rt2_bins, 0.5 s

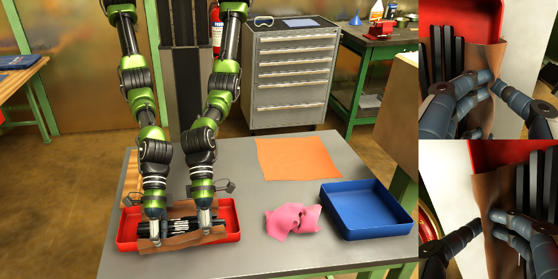R 802 -14 888, 26 1 -96, -96 -2 -26, 6, tips 0 -12 144, 12 10 145, -12 12 145. L 781 112 909, 19 3 -98, 97 11 19, 0, tips 0 10 145, 12 -3 147, -12 -3 147. Base. Camera 1353 162 1560, -84 -4 -54, -3 100 -4

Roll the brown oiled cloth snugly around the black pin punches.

0 128 128 134 128 128 128 255 128 130 127 128 127 128 128 127 128 128 128 128 128 128 128 255 128 128 128 128 128 128 128 128 128 128 128 128
